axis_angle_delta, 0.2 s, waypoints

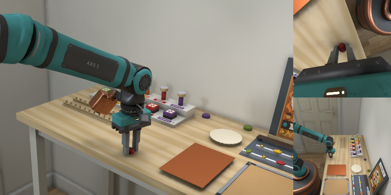R 526 -62 820, 0 0 -100, -95 31 0, 24. Base. Camera -275 -630 1380, 78 51 -37, 56 -83 5

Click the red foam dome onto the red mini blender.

position: 6.6 2.0 5.4; rotation: 0.23 -0.30 0.93 0.4; gripper: 1.8
base: 0.0 0.0 0.0
